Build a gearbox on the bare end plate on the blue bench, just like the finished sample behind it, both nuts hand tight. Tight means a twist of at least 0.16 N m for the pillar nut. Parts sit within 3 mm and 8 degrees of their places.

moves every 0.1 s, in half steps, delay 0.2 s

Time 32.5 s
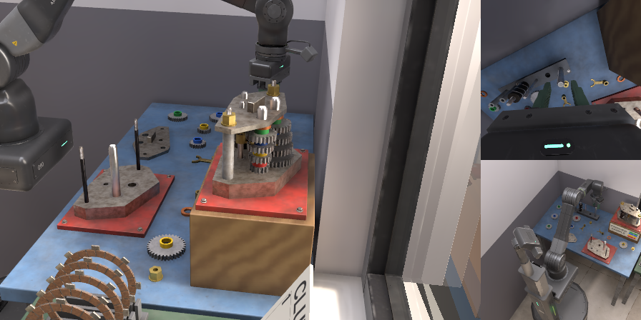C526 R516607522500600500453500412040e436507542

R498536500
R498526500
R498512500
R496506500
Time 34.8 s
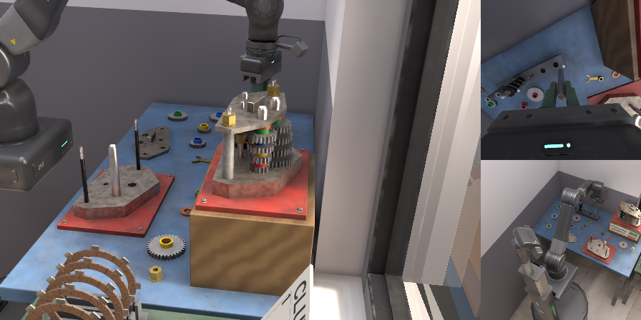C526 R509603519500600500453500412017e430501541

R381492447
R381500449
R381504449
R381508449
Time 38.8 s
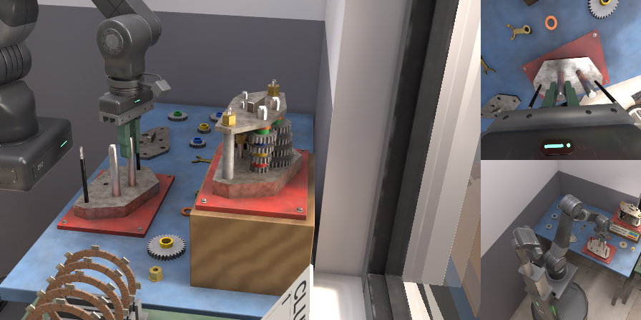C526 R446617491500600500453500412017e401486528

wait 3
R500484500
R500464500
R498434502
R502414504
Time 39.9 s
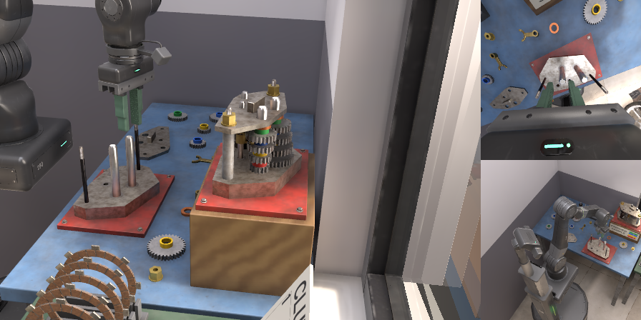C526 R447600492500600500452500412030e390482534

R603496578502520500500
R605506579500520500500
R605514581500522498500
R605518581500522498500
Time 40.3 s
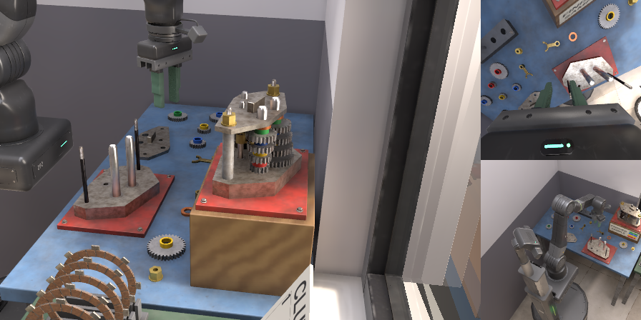C526 R466594506500600500441500419035e397483538

R603522578502522498500
R603524578502522498500
R603528578500520498500
R602530576500520500500
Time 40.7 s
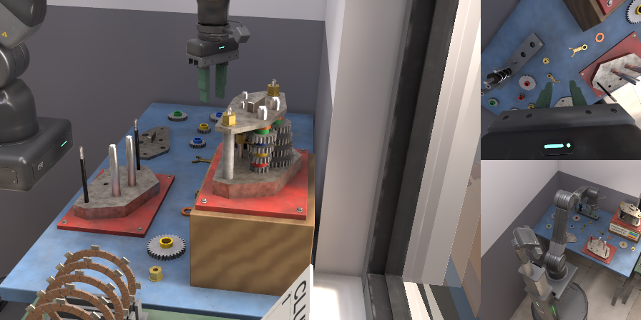C526 R489597522500600500429500430035e413490543

R594532572502520498500
R584532563502518498500
R559526546500512498500
R536520526500508498500
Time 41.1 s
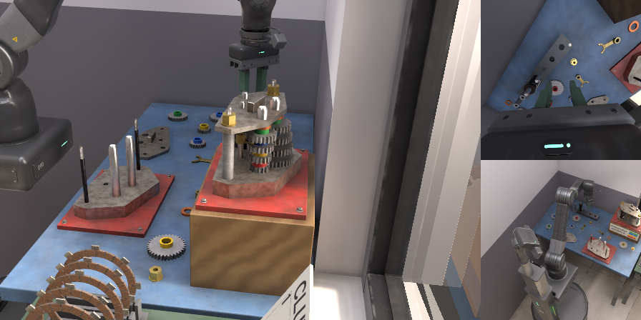C526 R510604539500600500419499441035e430501550

R513510511
R504502502
hold
hold
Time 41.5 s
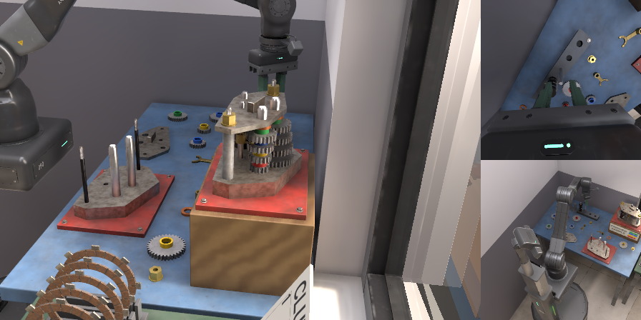C526 R520608546500600500415500447035e437508554

hold
hold
hold
R496498498
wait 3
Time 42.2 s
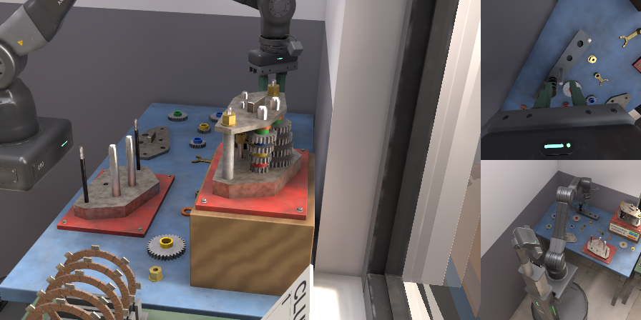C526 R520608545500600500415500447035e437508554

R498514498
R498530498
R498542500
R498544500
R498538500
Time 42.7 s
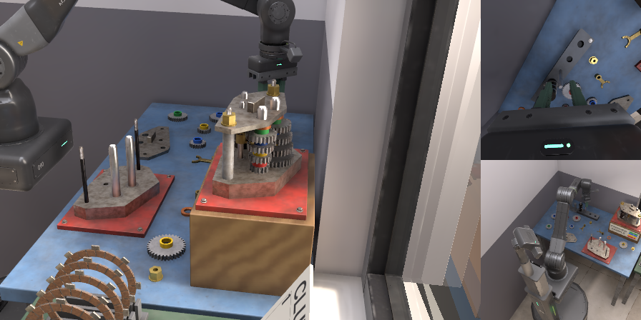C526 R520613545500600500415500447035e438509554

R498526500
R498514500
R498506500
hold
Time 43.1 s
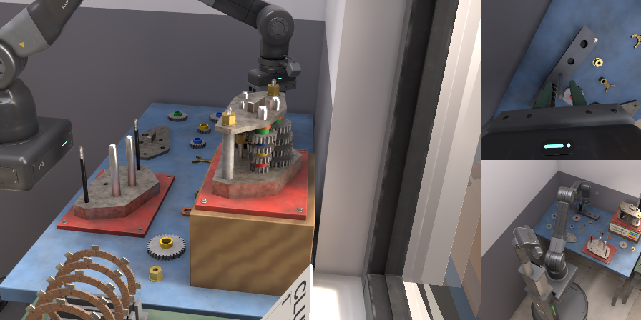C526 R520620545500600500415500447035e441512554

hold
R498498498500500500465
hold
hold
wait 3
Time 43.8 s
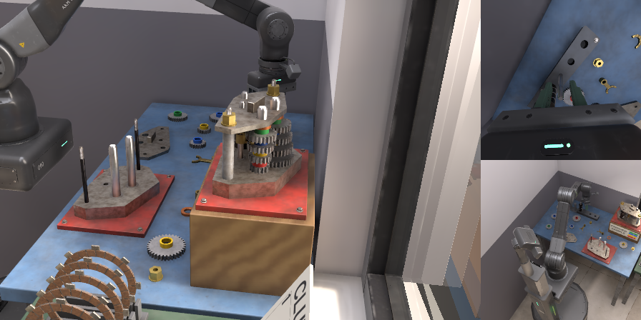C526 R520621545500600500415500447025e441513554

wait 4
R498484500
R498466500
R498446500500500500500
R492438496
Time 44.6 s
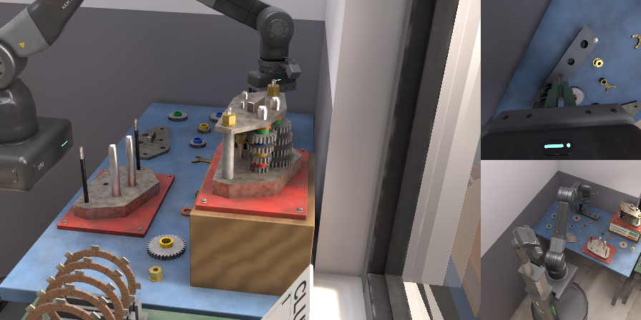C526 R520620545500600500415500447009e441512554

R469442482
R442452464
R415464447
R400474438
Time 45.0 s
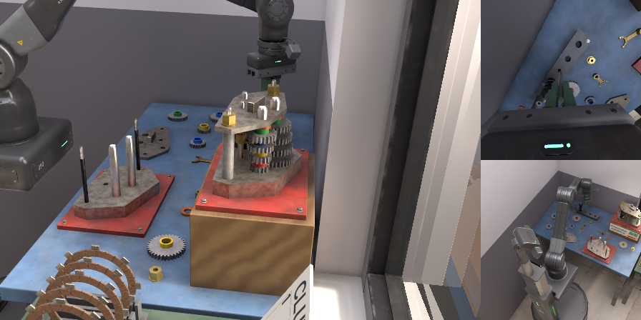C526 R517608544500600500415500447009e435506553

R392484431
R390490431
R390494431
R390498433
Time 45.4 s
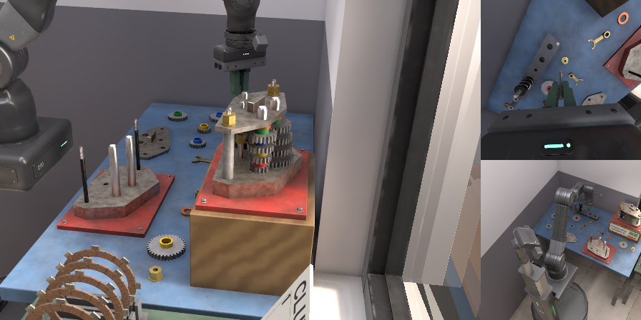C526 R497603531501600500415501447009e420494547

R390502431
R390504431
R390504431
R388506433
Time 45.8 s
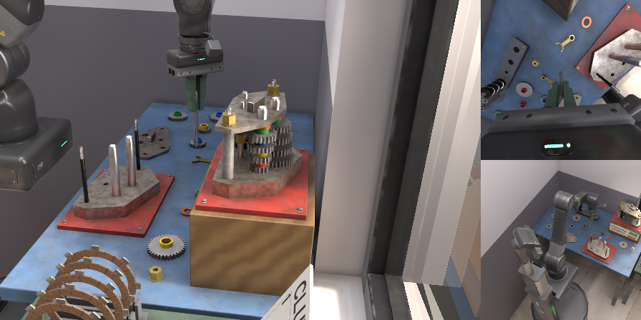C526 R474602517501600500415501447009e405486541

R390512433
R392516433
R402518438
R417520447
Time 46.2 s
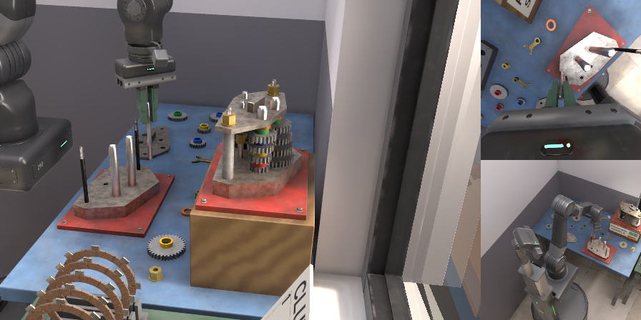C526 R451604502501600500415501447009e393482536

R446524465
R471522482
R490514493
hold
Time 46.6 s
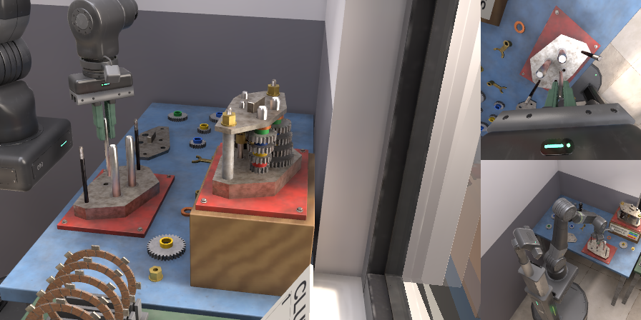C526 R433609491501600500415501447009e388481533

R500498502
hold
hold
hold
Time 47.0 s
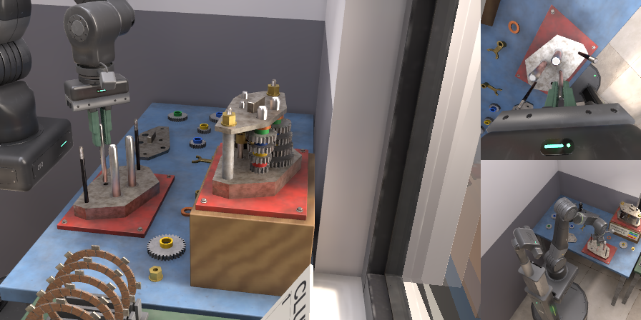C526 R432611490500600500415500447009e389481532

hold
hold
R500500502
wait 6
R500504502
R500510502
R500512500
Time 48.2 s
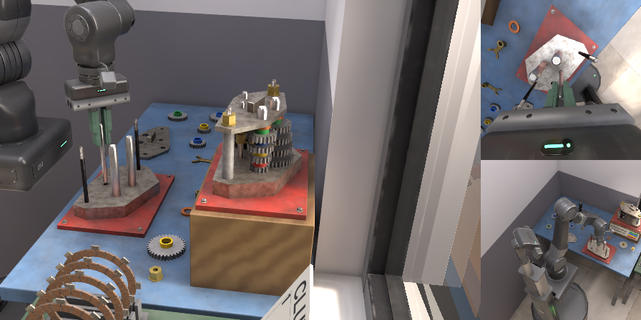C526 R432611490500600500415500447009e389482532

R500512500
hold
hold
hold
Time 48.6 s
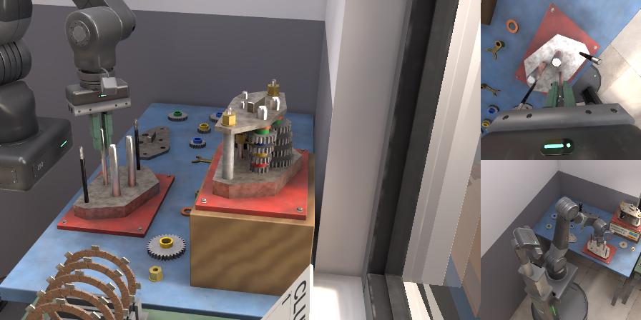C526 R432614490500600500415500447009e391482530

R500506502
R500514502
R500522500
R500522500
R500516502
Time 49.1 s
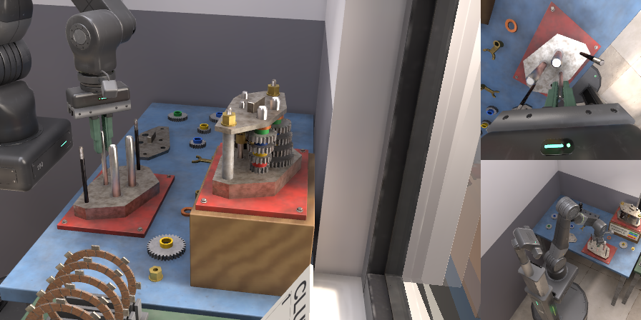C526 R432615490500600500415500447009e393483530

R500508502
hold
hold
hold
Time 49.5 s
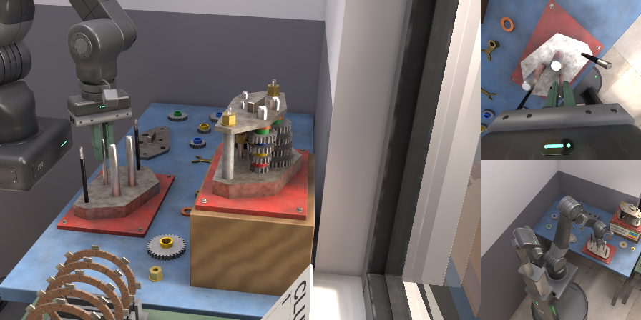C526 R432619490500600500415500447009e396484528

R500500500500500498516
hold
R500500502500500500500
hold
hold
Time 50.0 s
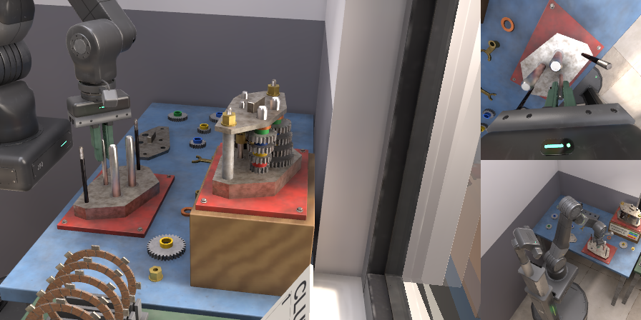C526 R432619490500600500415500447010e396484528

R498500500
hold
hold
hold
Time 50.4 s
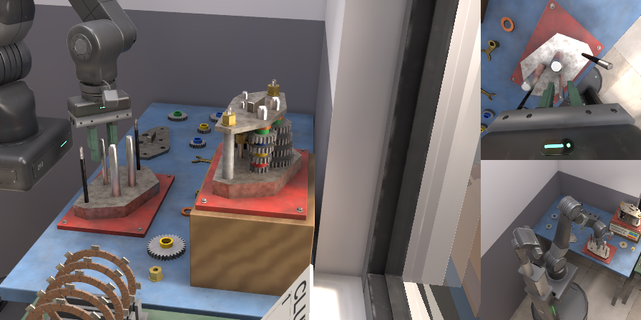C526 R432619490500600500415500447025e396484528

R498484502
R498462502
R500430502
R502408504
R513410517504504502500
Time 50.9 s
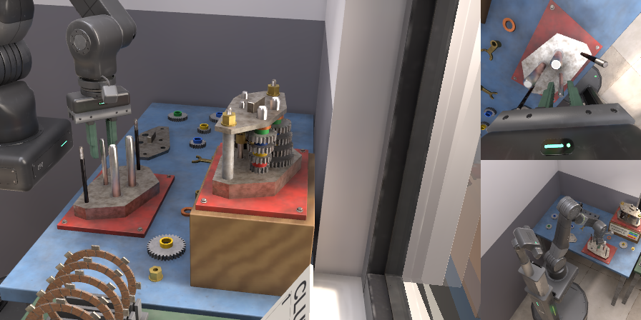C526 R432616490500600500415500447025e393483530

R532428536508508504517
R558460562512512507500
R577492581515516509500
R587518591517520509500
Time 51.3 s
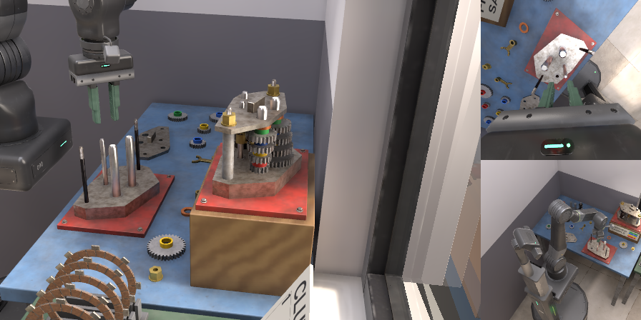C526 R435598494499600502414500449025e381479537

R588534594520520507500
R586544593520520507500
R585552591520520507500
R585556589520520505500
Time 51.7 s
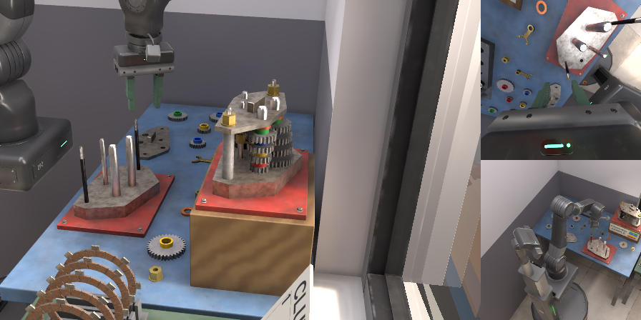C526 R453600512494599514408500461042e394482537

R585558589520520503500
R583560587520518503500
R581562587518518503500
R581564585518518501500
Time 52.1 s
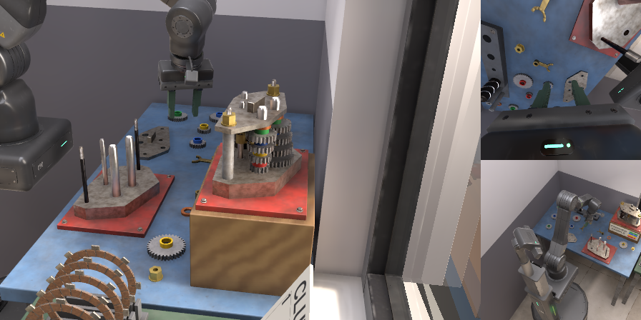C526 R471611531492595529403499475042e413491539

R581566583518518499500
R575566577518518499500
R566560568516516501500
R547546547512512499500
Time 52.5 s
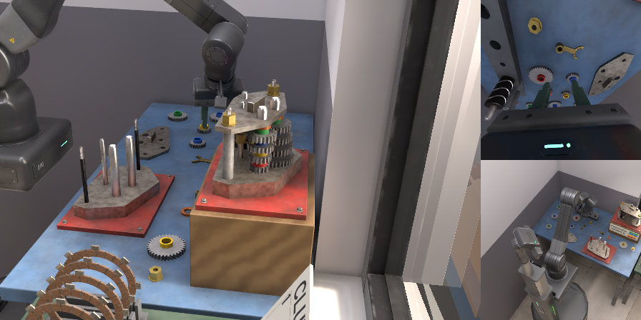C526 R489624549494591541401500487042e431503543

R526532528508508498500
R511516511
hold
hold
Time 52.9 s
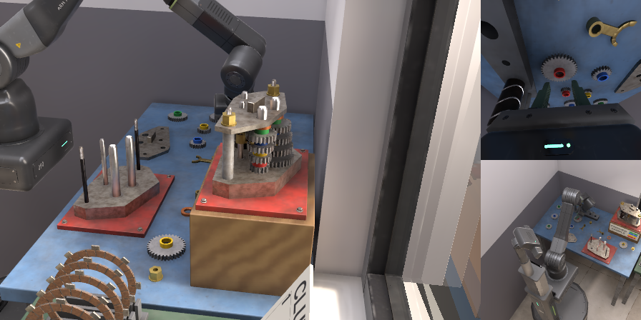C526 R500634560497587550400500495042e441512545

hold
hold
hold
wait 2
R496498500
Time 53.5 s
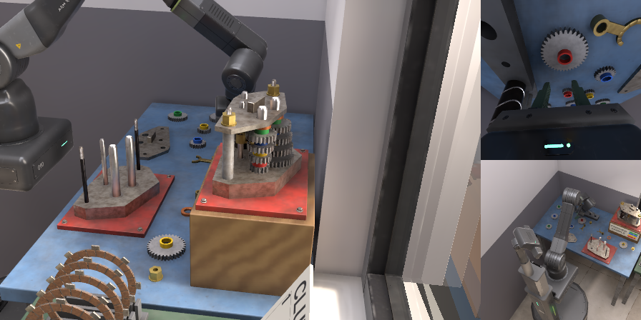C526 R500635561498587550400500496042e442513545

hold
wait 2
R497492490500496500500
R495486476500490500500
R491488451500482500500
